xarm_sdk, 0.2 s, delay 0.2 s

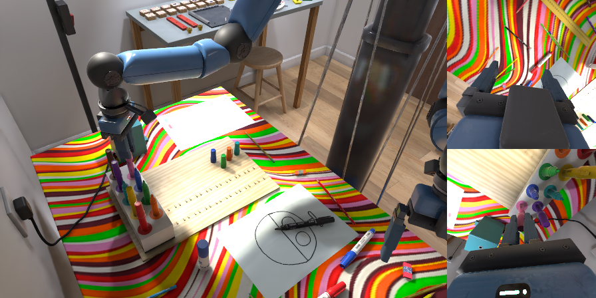R 598 -369 156, 0 0 -100, 88 47 0, 15. L 507 281 234, 34 9 -94, 26 -97 0, 94. Base. Camera 905 205 711, -57 -47 -67, -64 77 0
right.set_servo_cartesian([598.2, -368.5, 155.7, 179.9, 0.3, 117.8])
right.set_gripper_position(137)
left.set_servo_cartesian([506.8, 281.1, 233.6, 179.9, -20.3, 15.1])
left.set_gripper_position(850)
base.move(0.0, 0.0, 0.0)

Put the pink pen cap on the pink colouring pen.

right.set_servo_cartesian([598.0, -368.5, 150.3, 179.8, 0.2, 117.8])
right.set_gripper_position(237)
left.set_servo_cartesian([506.7, 281.3, 233.4, 179.9, -20.3, 15.1])
base.move(0.2, -0.1, 0.0)
